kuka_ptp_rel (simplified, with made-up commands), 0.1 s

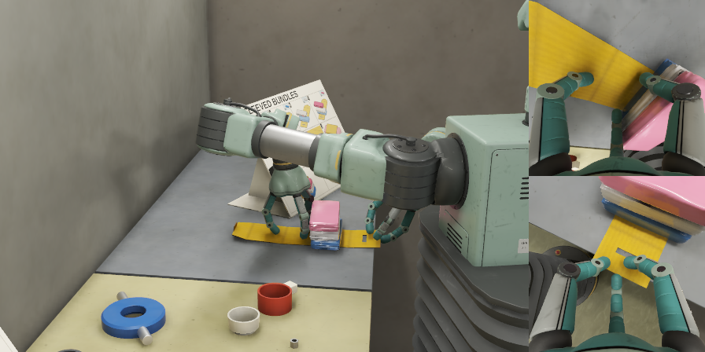R joints 78 11 -89 94 -107 65 -99, 438 153 21, -11 58 -81, 93 -24 -29, 24, tips 0 -20 146, 17 10 147, -18 10 147. L joints 100 57 -112 96 -103 86 -34, 491 337 24, -3 -13 -99, 71 -70 7, 74, tips 0 45 146, 39 -23 146, -39 -23 146. Torso joints 325. Base. Camera -1050 566 674, 94 -10 -32, -10 -99 -1

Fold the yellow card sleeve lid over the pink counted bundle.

R: GRIP(23.1)
L: PTP_REL {A1 -0.08, A2 -0.11, A3 0.08, A4 0.28, A5 -0.09, A6 -0.08, A7 0.45}
L: GRIP(74.1)
